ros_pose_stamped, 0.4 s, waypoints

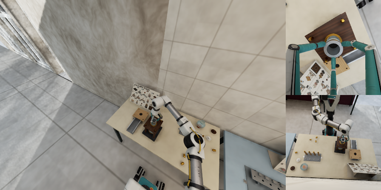R 555 194 258, 0 2 -100, -45 89 2, 52, tips 0 -32 198, 28 17 199, -28 16 199. Base. Camera 61 39 1149, 60 35 -71, 50 -87 0
pose: {position: {x: 0.5549, y: 0.1936, z: 0.2580}, orientation: {x: -0.232, y: 0.973, z: 0.009, w: 0.003}}
gripper: {position: 0.0516}
thumb: {thumb_x: 0.0000, thumb_y: -0.0319, thumb_z: 0.1982}
index: {index_x: 0.0279, index_y: 0.0167, index_z: 0.1986}
middle: {middle_x: -0.0277, middle_y: 0.0164, middle_z: 0.1985}
base: {forward: 0.0000, left: 0.0000, turn_left: 0.000}

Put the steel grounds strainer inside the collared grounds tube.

pose: {position: {x: 0.5549, y: 0.1935, z: 0.2461}, orientation: {x: -0.232, y: 0.973, z: 0.009, w: 0.003}}
gripper: {position: 0.0371}
thumb: {thumb_x: 0.0000, thumb_y: -0.0169, thumb_z: 0.1948}
index: {index_x: 0.0090, index_y: 0.0051, index_z: 0.1930}
middle: {middle_x: -0.0094, middle_y: 0.0049, middle_z: 0.1932}
base: {forward: -0.0001, left: 0.0000, turn_left: 0.000}
